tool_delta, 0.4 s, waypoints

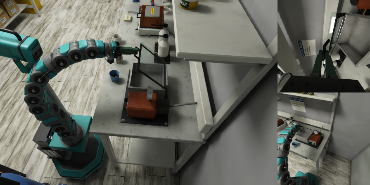R -8 581 714, 92 27 27, -29 96 2, 10. Camera 1715, 1 80 60, 100 -1 0

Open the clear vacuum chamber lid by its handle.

R523414560527501490497
